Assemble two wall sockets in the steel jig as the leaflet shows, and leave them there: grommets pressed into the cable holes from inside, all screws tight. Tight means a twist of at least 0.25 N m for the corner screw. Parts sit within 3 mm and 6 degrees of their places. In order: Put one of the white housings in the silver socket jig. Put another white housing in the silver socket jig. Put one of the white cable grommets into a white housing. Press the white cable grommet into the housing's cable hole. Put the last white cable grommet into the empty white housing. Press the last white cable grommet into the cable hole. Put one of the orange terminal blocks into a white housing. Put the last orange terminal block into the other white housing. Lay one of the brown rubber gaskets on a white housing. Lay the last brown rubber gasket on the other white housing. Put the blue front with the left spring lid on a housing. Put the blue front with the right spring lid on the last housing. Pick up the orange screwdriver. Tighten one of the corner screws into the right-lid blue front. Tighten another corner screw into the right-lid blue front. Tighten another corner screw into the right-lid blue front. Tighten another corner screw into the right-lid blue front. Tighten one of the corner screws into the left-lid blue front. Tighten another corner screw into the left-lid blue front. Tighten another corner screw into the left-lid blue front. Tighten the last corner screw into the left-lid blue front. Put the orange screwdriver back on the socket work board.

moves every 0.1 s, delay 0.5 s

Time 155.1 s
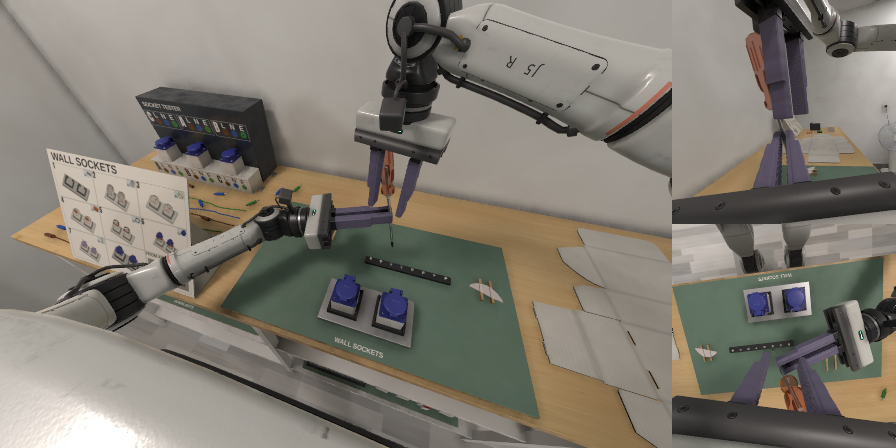C547 R527575331502600500417502555046e579522280 L532583334599484495494497400007e408589289

R500500500500500500460
R500500500500500500460
hold
hold
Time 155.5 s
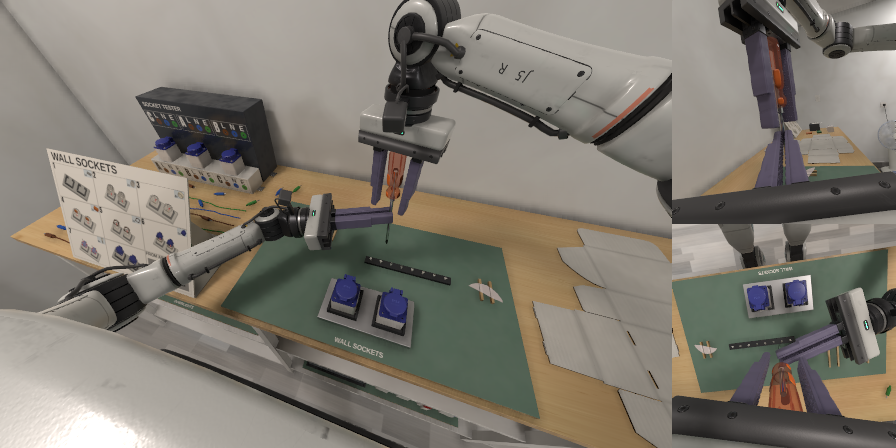C547 R528577333503600500417502556046e578523280 L531583333598483494494499400005e408590289

R500500500500500500468
hold
R497499501
hold
hold
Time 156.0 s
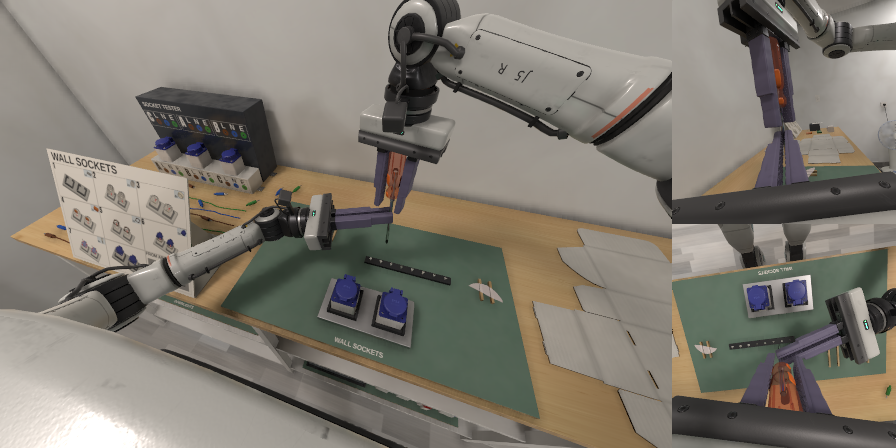C547 R529577333503600499417503556027e578523280 L531583333598483494494500400005e408590289

hold
hold
L484504493500500511500
L465510488501500523500
L451515483502502532500
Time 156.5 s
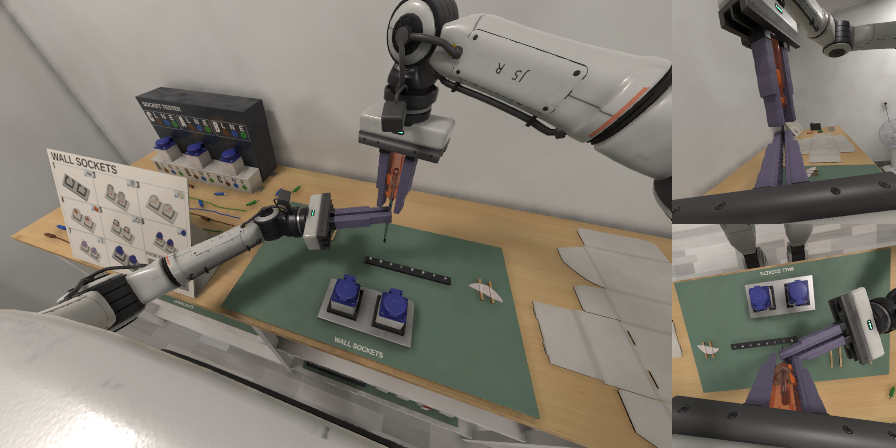C547 R529577333504600499417504556025e578523281 L531583333598483495495500400005e407590289

L441519483504502536500
L437516484503501536500
L452512487502501528500
L477507495
L494503499500501504500
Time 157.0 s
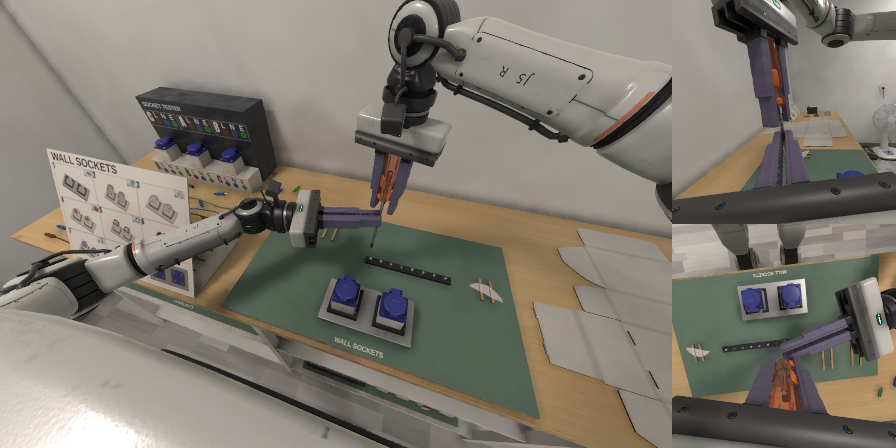C547 R525578333498600501416498555025e579524280 L523584330600504495495498400006e397580290

hold
hold
R503499502503500499500 L500500500500500500520
R507499504505500498500 L503499501500500497500
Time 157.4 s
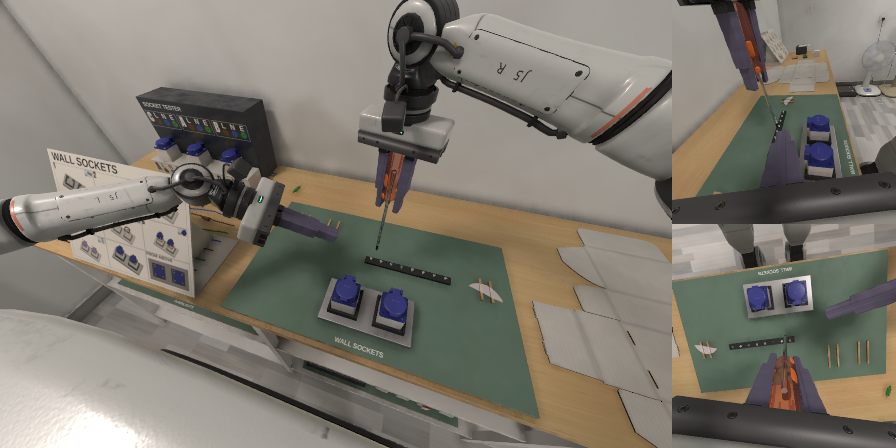C547 R528577333503600500417503556025e578523281 L501590325588547495494500400000e379551287

R508498505506500498500 L518495507499500484500
R507498505506499498500 L534491514498500470500
L540489519498500462500
L539488520498499462500
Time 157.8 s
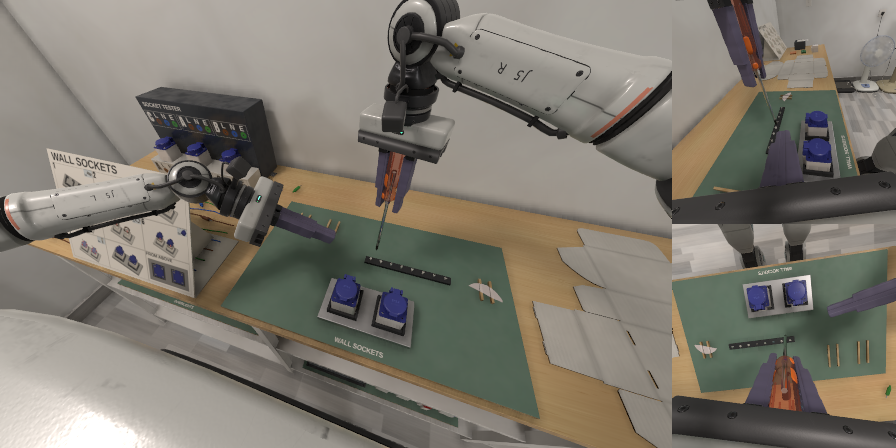C547 R528577333503600500417502556025e578523280 L500591324587548494494500400000e379551287

L533490514499498472500
L529492506500498484500
L527493501500499493500
L525495500500500498500
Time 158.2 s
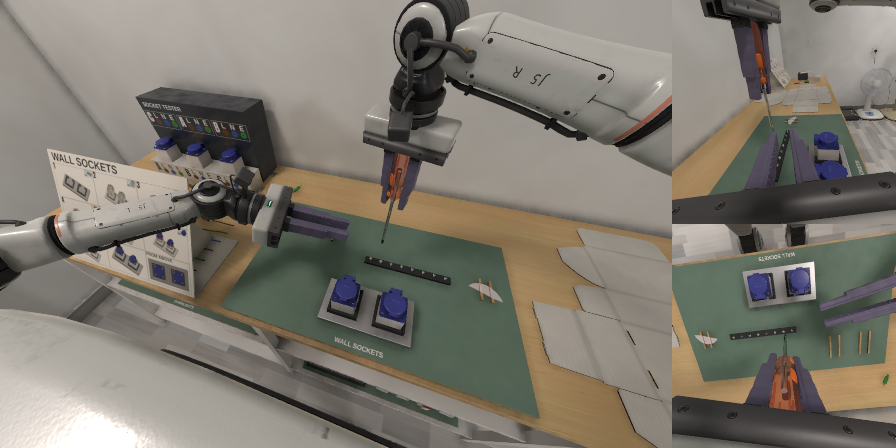C547 R532577335506599509417500555025e582522279 L510588328598520493493499400020e383560288

L519497499
L513498499500500500480
L507498499
L502499500
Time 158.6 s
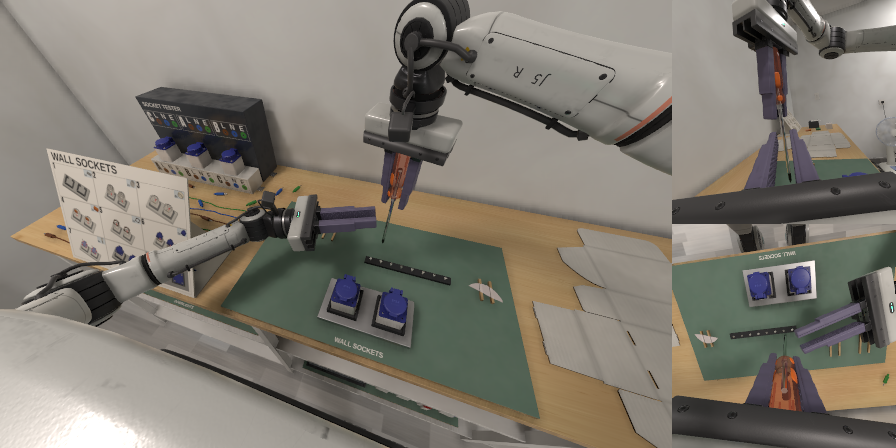C547 R532577335506599509417500555025e582522279 L525584333598483494494500400020e401585288

hold
hold
hold
hold
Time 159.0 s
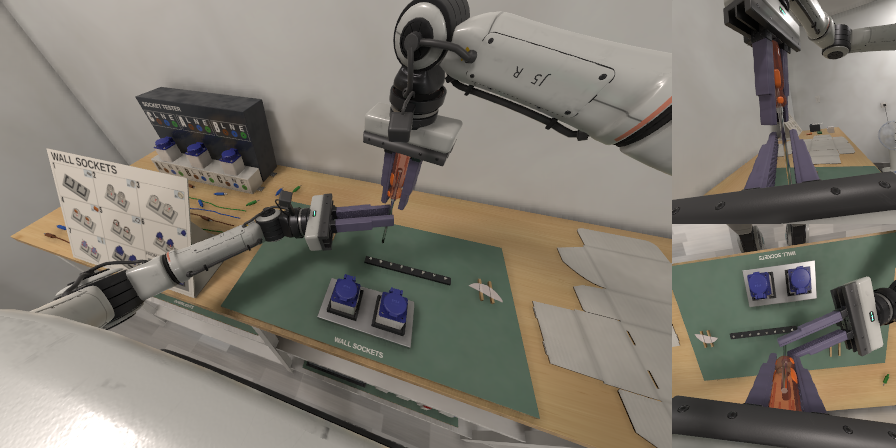C547 R531577335506599509417500555025e582522279 L532583333598482494494500400020e407588290

hold
R501500500500500500510
R501500500500500500508
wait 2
R499500499499500501500
R497500497497500503500
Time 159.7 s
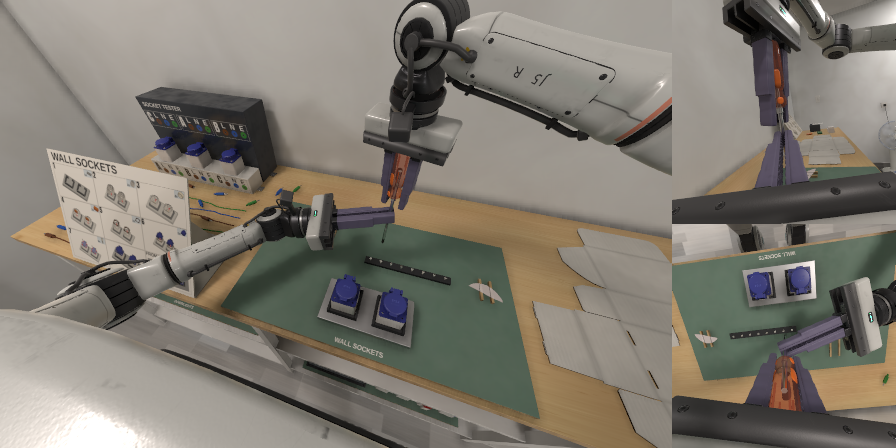C547 R531577335506599509417500555025e582522279 L532583333598482494494500400005e407588290

R496500495495500504500
R496501495494500504500
R497502496495500503500
R498502498
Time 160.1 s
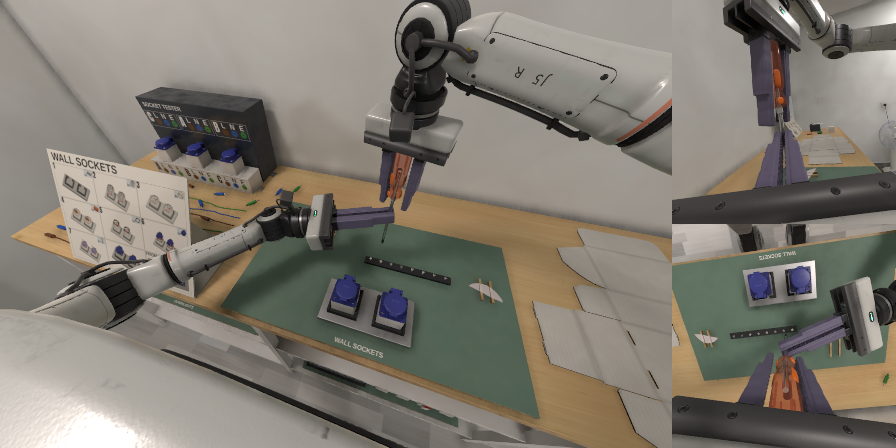C547 R532577335506599509417500555033e582522279 L532583333598482494494500400005e407588290

R499502500
hold
R500501500
hold
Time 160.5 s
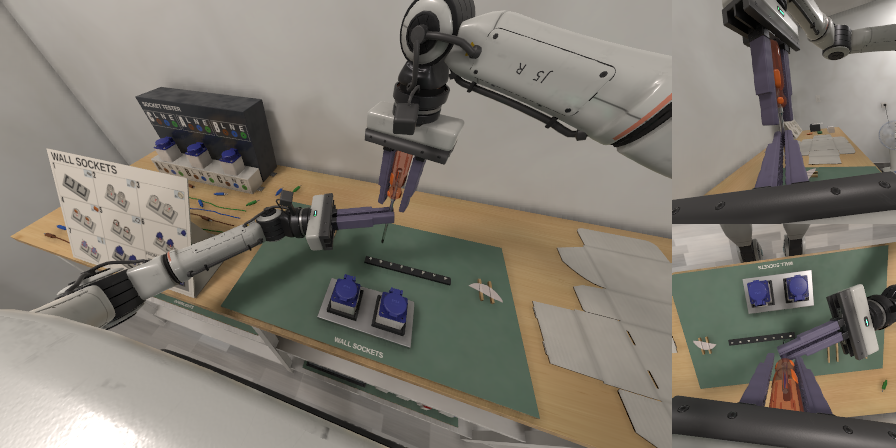C547 R530577334501600502417499555033e582523279 L532583333598482494494500400005e407588290

hold
R500500500500500500467
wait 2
R500501500
hold
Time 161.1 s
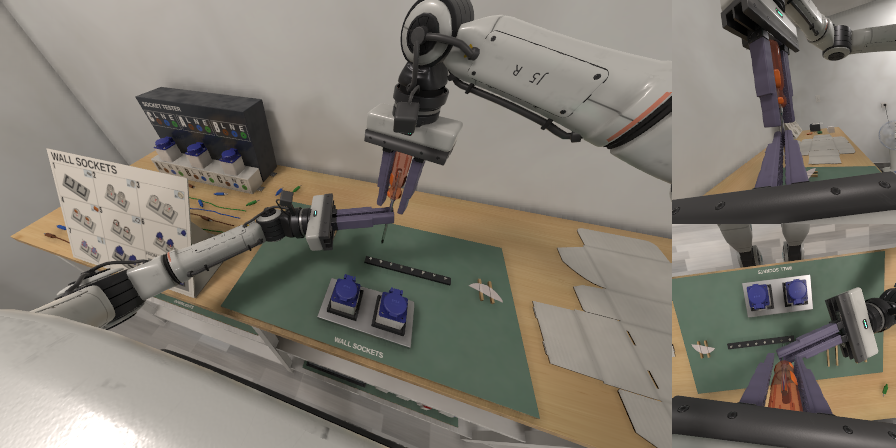C547 R530577333500600501417499555033e581524280 L532583333598482494494500400005e407588290

hold
hold
hold
L500499500500500500515
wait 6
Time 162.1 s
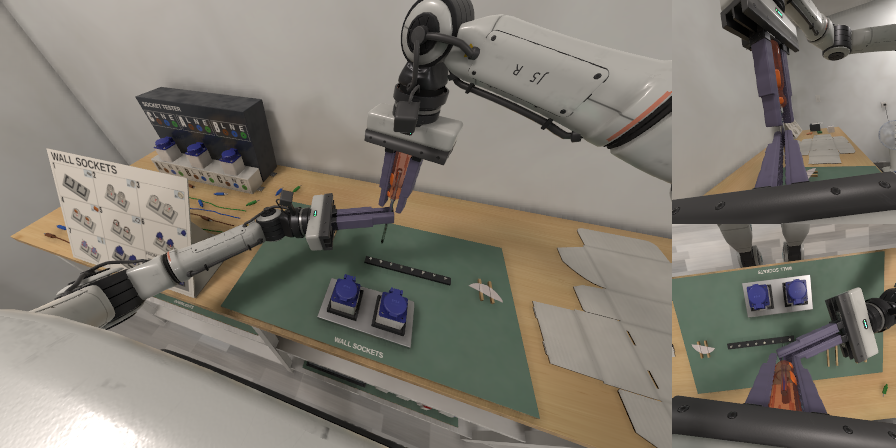C547 R530577333499600500417499555025e581524280 L532583333598483494494500400005e407588290

L499501500
L488503500500500501500
L471505501501500502500
L457505500503500509500
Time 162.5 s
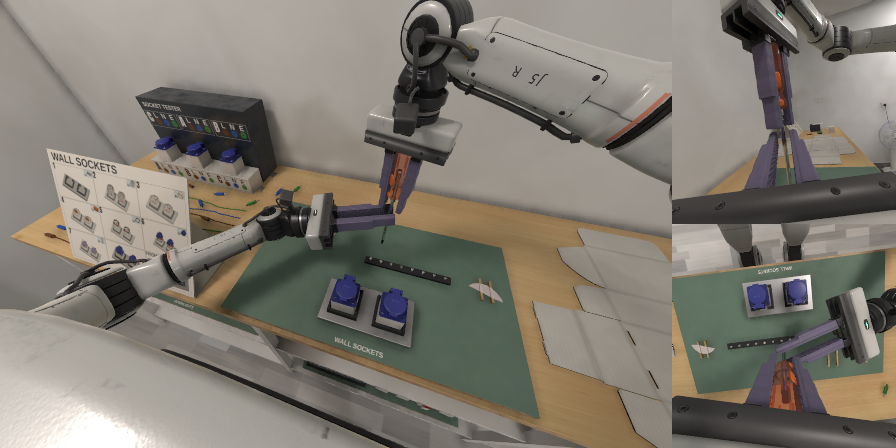C547 R530578333500600500417499555025e581524280 L532582333598482494494500400020e407588290

L449504497507500522500
L445501495510501531500
L443500495511501535500
R497501504500493500500 L446500496511500534500
R491503511500480500500 L451500497510500530500
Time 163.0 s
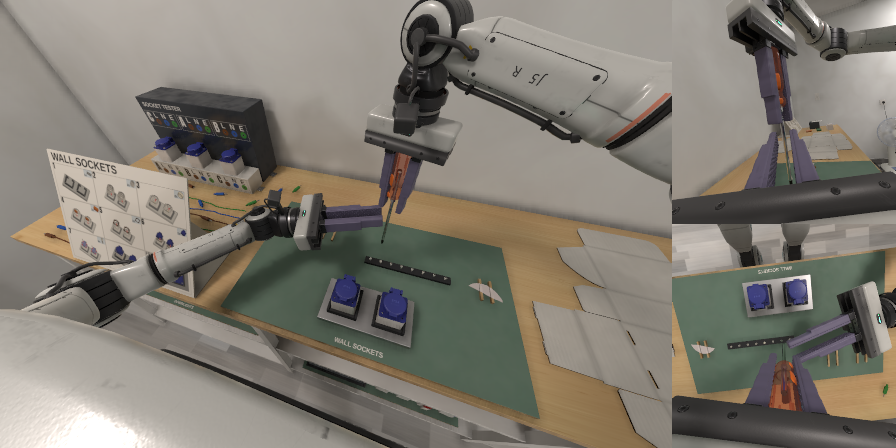C547 R530578333500600500417499555025e581524280 L524584333599486494494501400020e403586289

R489507512500478499500 L465500499507500521500
R493511507500487499500 L484500500503500510500
R498511503 L497500500
hold
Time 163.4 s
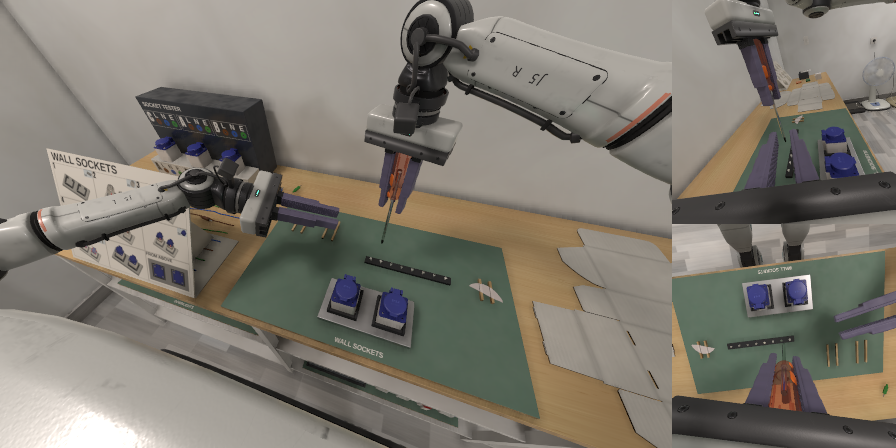C547 R530578334500600500416499554025e581524280 L500584332595532496491513401020e381558287

hold
hold
hold
hold
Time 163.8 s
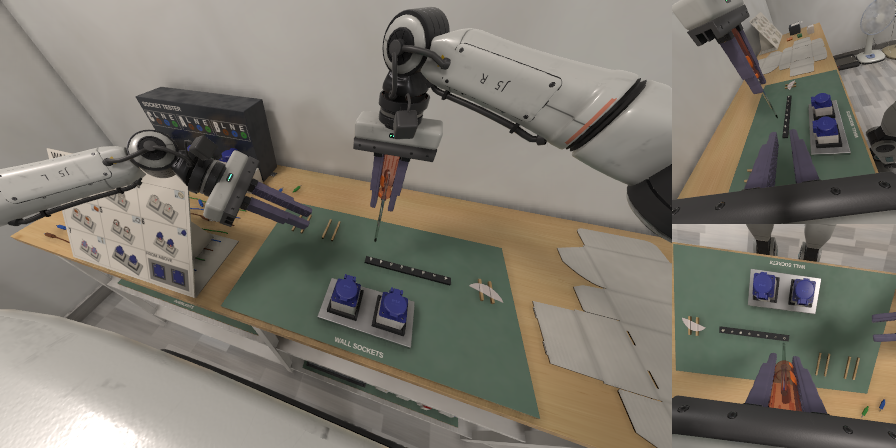C547 R526581337500600500405500532025e575525282 L488584331583555500488519403020e375544282

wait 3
R500513500
R500526500500499500500
R500531500
R500529500
R499520500
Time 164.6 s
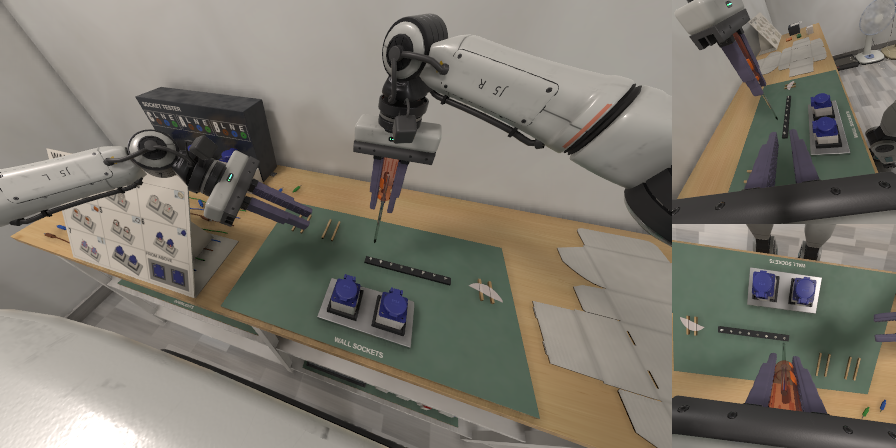C547 R526582337500600500405500532025e575526282 L488584331584555500487519403020e375545282

R500510501
R500505500
R500503500
R500501500
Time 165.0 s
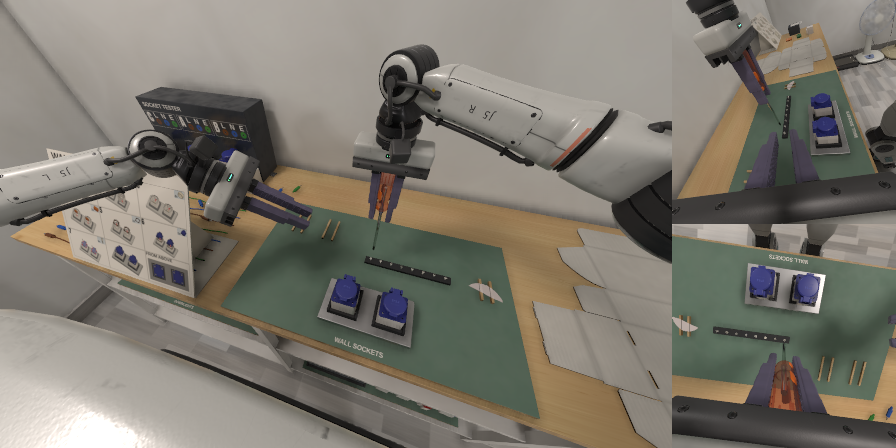C547 R526591337500600500405500532025e576531282 L488584331584555500487519403020e375545282

hold
hold
R499500499
R498501499
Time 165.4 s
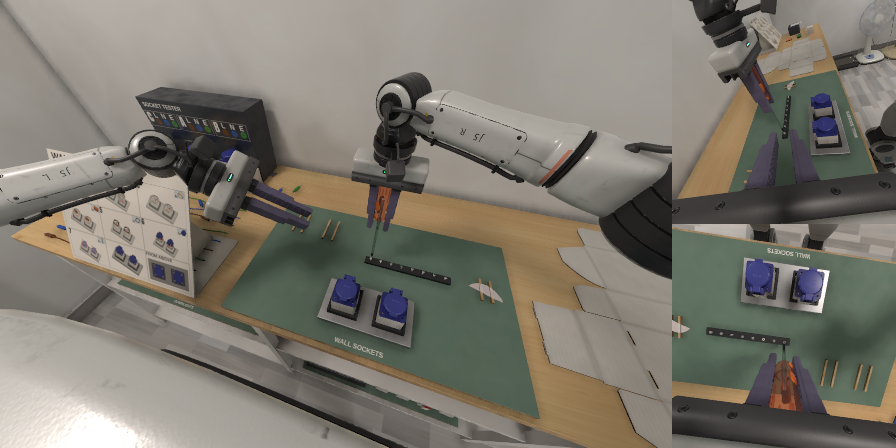C547 R526597338500600500405500532025e577534282 L488584331584555500487519403020e375545282

hold
R499501500
R500502500
R500503500
R500503500
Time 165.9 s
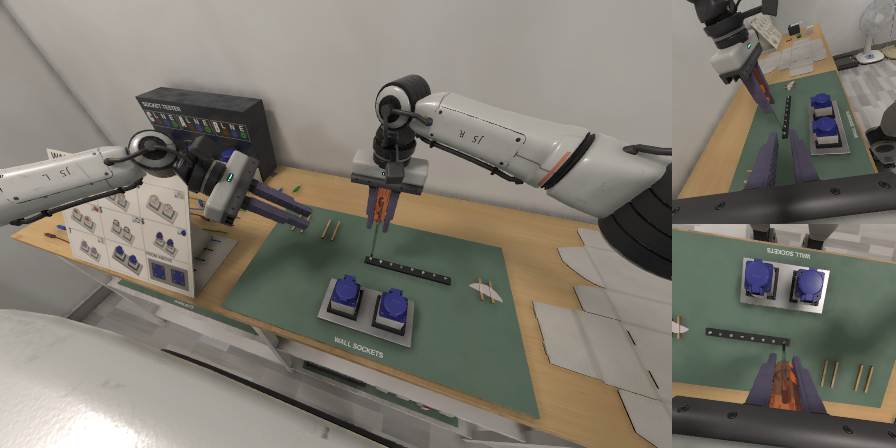C547 R526598337500600500405500532025e577534282 L488584331584555500487519403020e375545282

R500503500
hold
hold
R501500501
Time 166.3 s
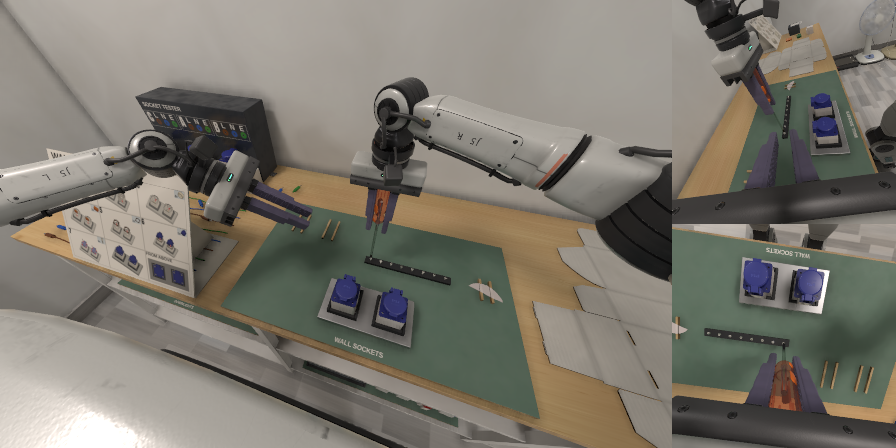C547 R526599337500600500405500532025e576534282 L488584331584555500487519403020e375545282

R501498501
R500496500
R499494500
R500494500
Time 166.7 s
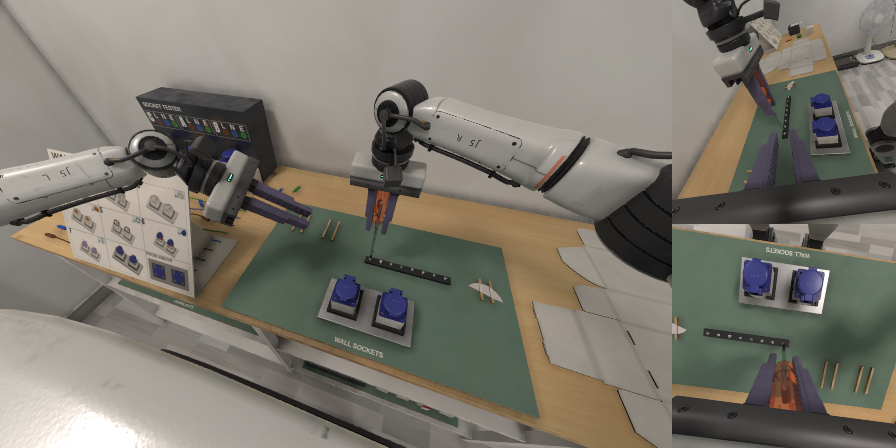C547 R526599337500600500405500531025e576535282 L488584331584555500487519403020e375545282

R500492500
R500482500
R500471500
R500467500
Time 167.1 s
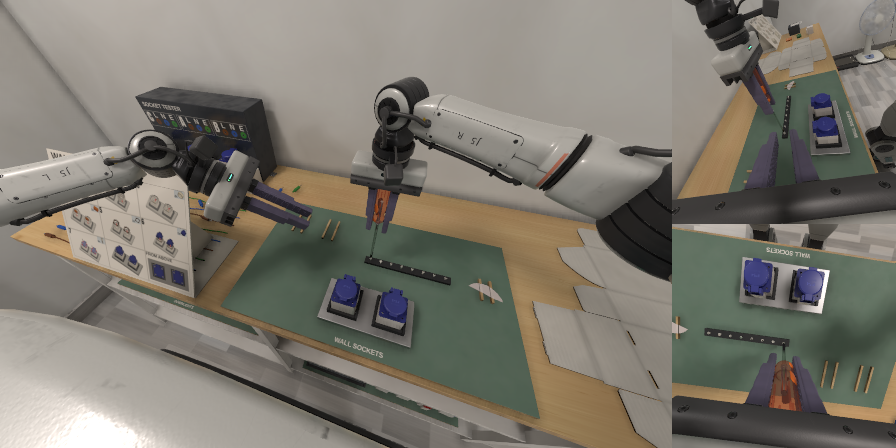C547 R526598337500600500405500532025e576534282 L488584331584555500487519403020e375545282

R500470499
R500482500
R500494500
hold
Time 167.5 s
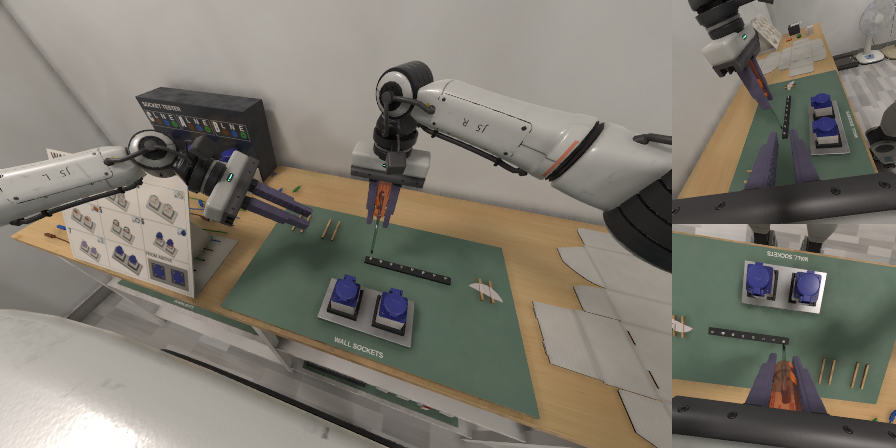C547 R526592337500600500405500532025e576532282 L488584331584555500487519403020e375545282

hold
R501514500
R501527500
R501532501
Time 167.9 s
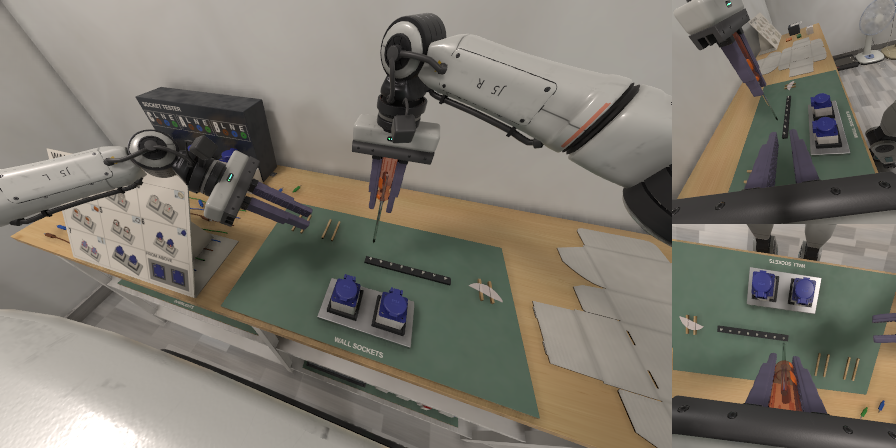C547 R526582338500600500405500532025e575526282 L488584331584555500487519403020e375545282

R501529501
R500519500
R500510500
R500505500
R500504500
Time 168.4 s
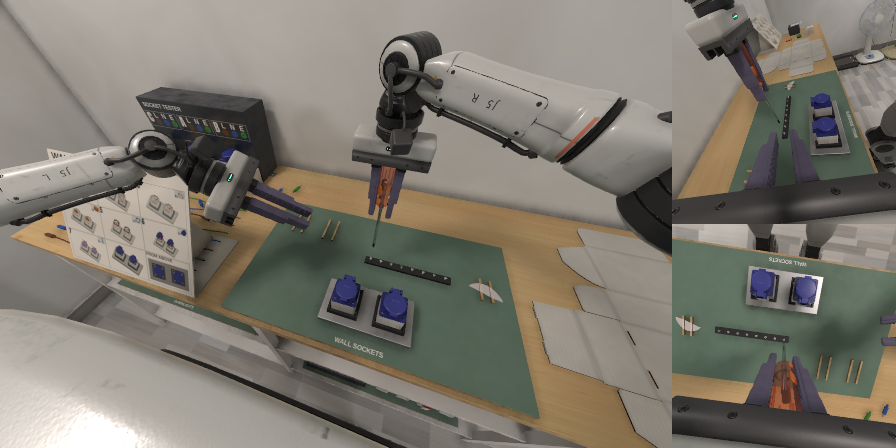C547 R526588337500600500405500531025e576529282 L488584331584555500487519403020e375545282

hold
hold
hold
hold
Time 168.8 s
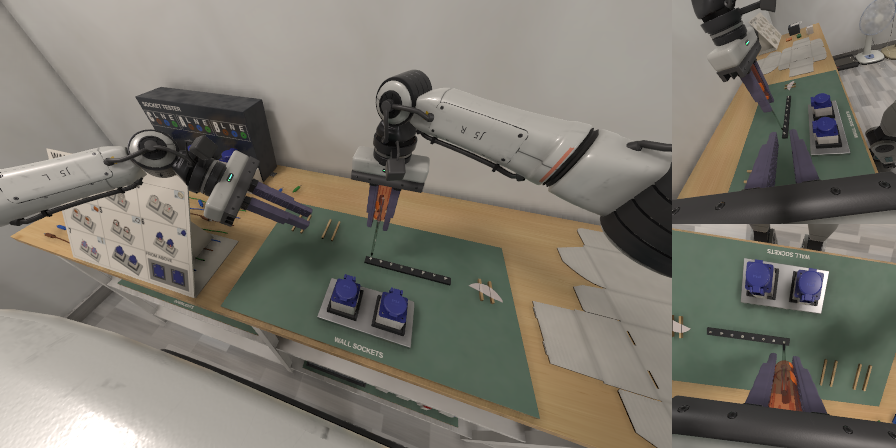C547 R526597338500600500405500532025e577533282 L488584331584555500487519403020e375545282

R499500499
R499501499
R500502500
R500502500
R500502500
R500503500
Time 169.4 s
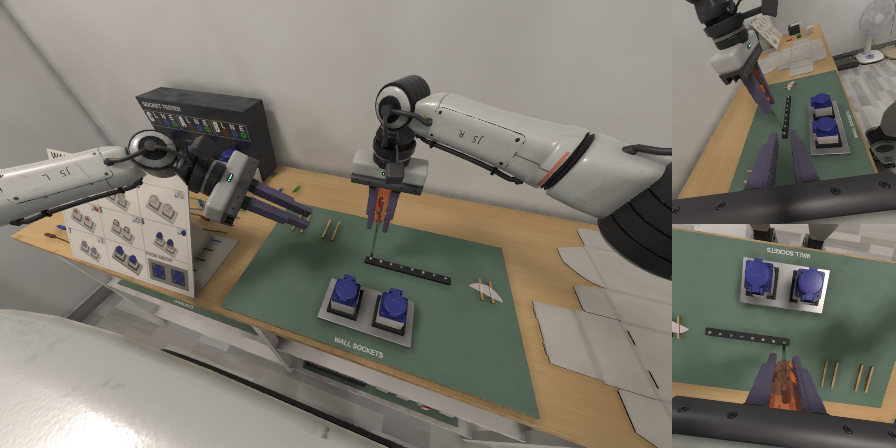C547 R526598338500600500405500532025e577534282 L488584331584555500487519403020e375545282

R500503500
R500502500
R500501500
R500499500
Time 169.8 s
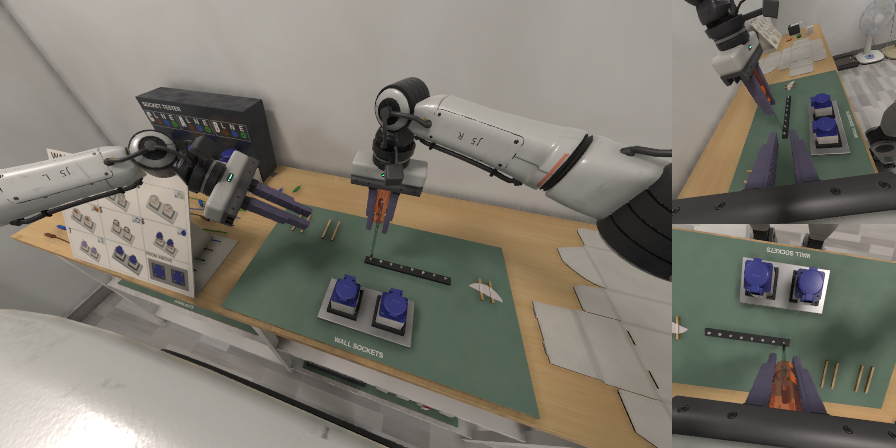C547 R526598337500600500405500532025e577534282 L488584331584555500487519403020e375545282

R500497500
R500495500
R500494500
R499494500
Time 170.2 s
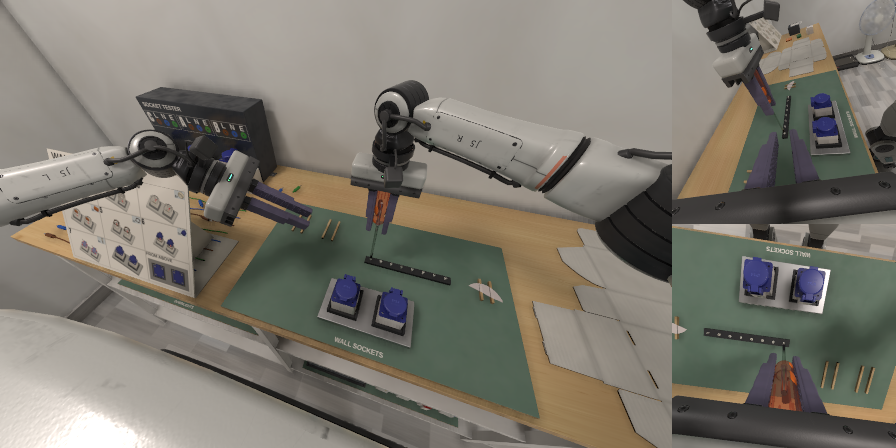C547 R526599337500600500405500532025e577535282 L488584331584555500487519403020e375545282

R500492500
R500482500
R500471500
R500467500
R500470499
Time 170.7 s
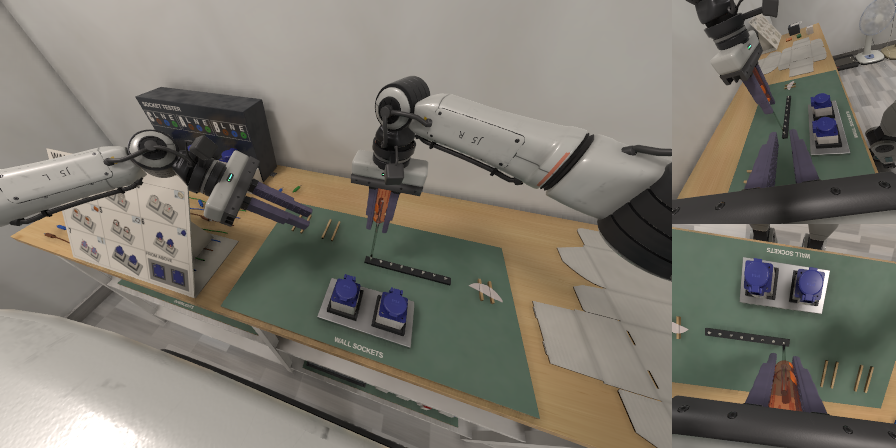C547 R526598337500600500405500532025e577534282 L488584331584555500487519403020e375545282

R500482500
hold
hold
hold
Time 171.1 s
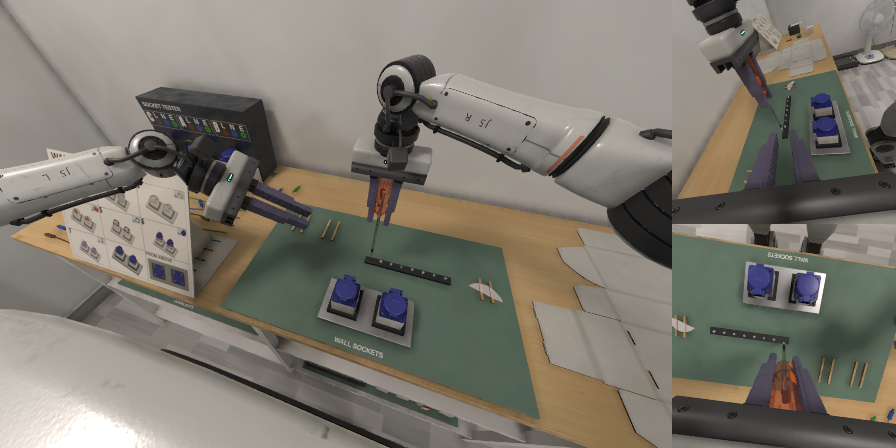C547 R526590337500600500405500532025e576530282 L488584331584555500487519403020e375545282

hold
R494490491500492500500
R486481480500483500500
R477483467500472500500
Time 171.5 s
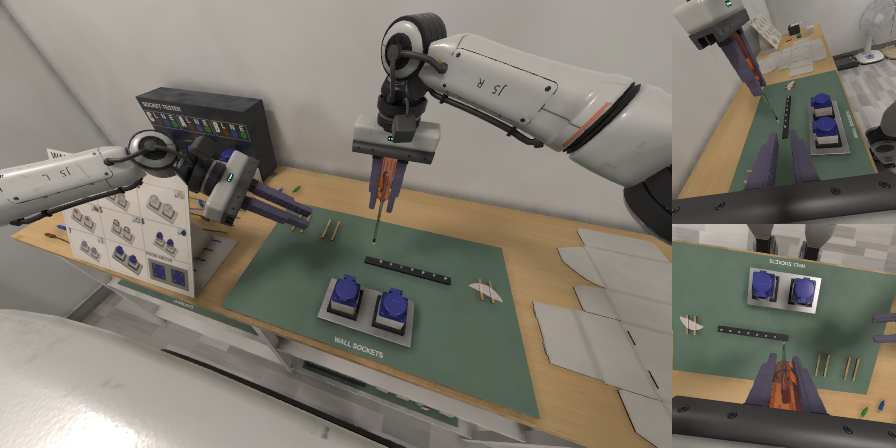C547 R526582337500600500405500532025e575526282 L488584331584555500487519403020e375545282

R470489457500464500500
R466492453500460500500
R466492453499459500500e493487499
R469494456498462500500e491486499
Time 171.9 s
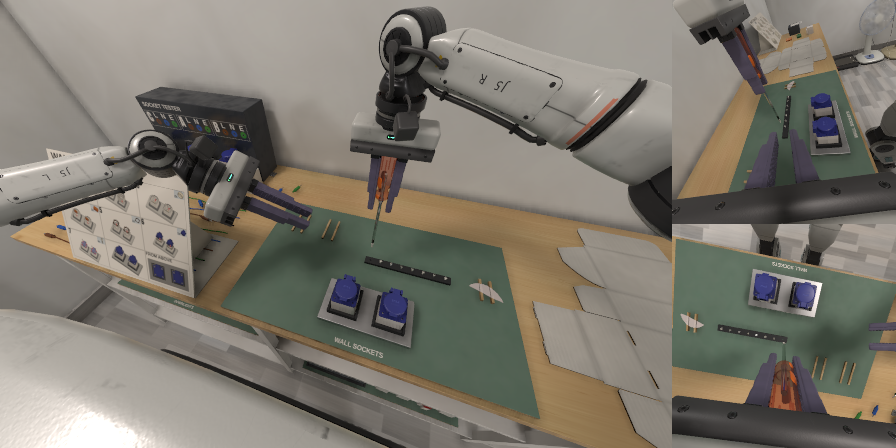C547 R524579335500600500403500523025e575525281 L488584331584555500487519403020e375545282

R474497462499468500500
R483506477499480501500
R493514491499492501500
R499512498
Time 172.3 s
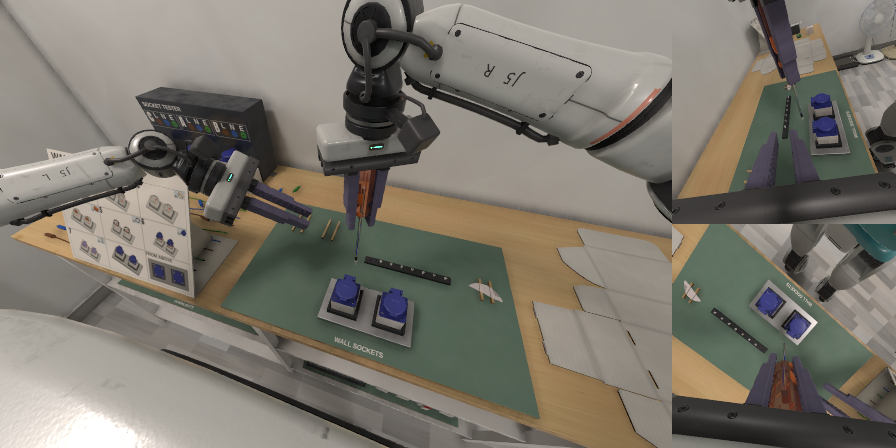C547 R511574317500600501405500469025e576522281 L488584331584555500487519403020e375545282

R500504500
hold
hold
hold
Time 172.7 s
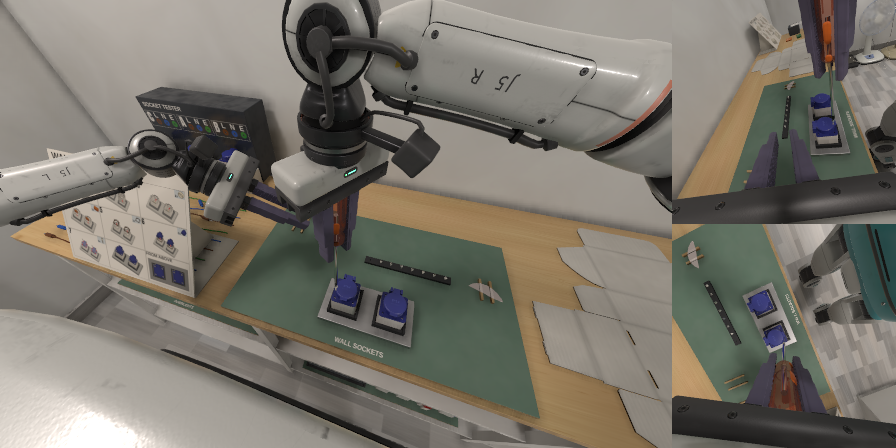C547 R501575303500600500424500435025e572519281 L488584331584555500487519403020e375545282

hold
R500504500
R500509500500499499500
R500511500
R500509500
R500507500
R500506500
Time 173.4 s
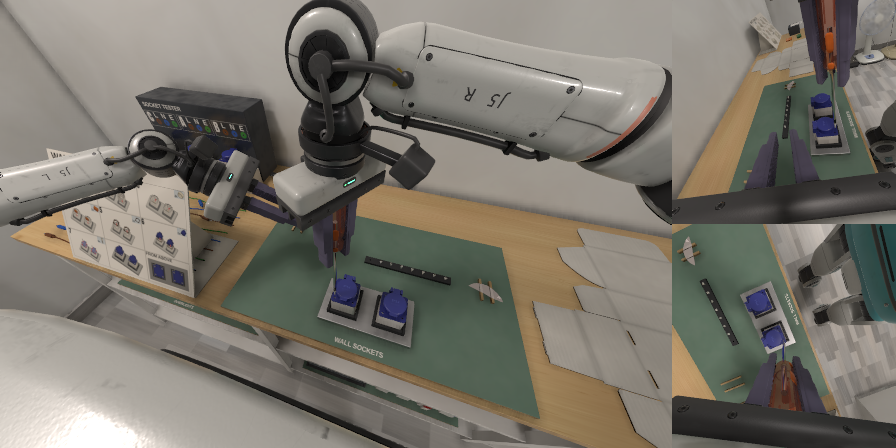C547 R501577303499600500424499435025e573521281 L488584331584555500487519403020e375545282

R500505500
R501504500
R501504500
R500503500
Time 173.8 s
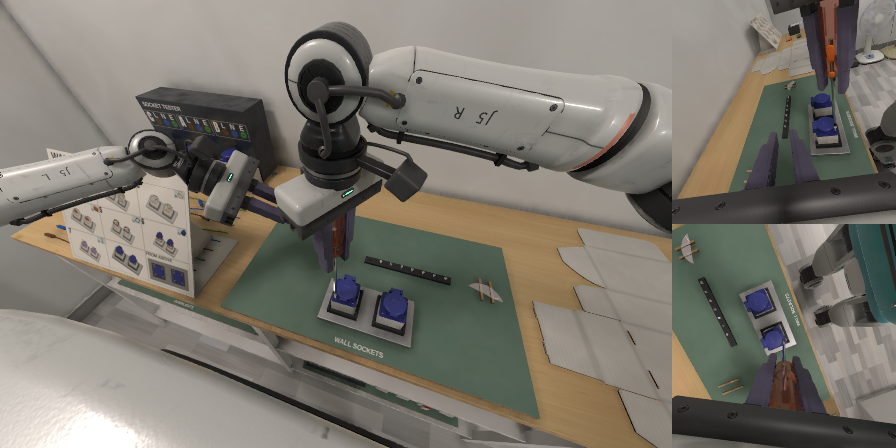C547 R501581303500600500425500434025e572523282 L488584331584555500487519403020e375545282

hold
hold
hold
R500505500
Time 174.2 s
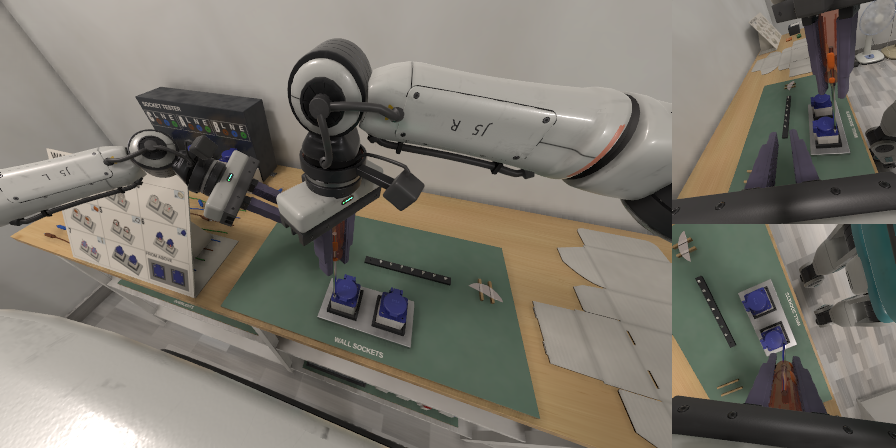C547 R501583303500600500425500434025e573524282 L488584331584555500487519403020e375545282

R501505499500504500500
R501505500500525500500
R500506500500548500500
R500506500500559499500
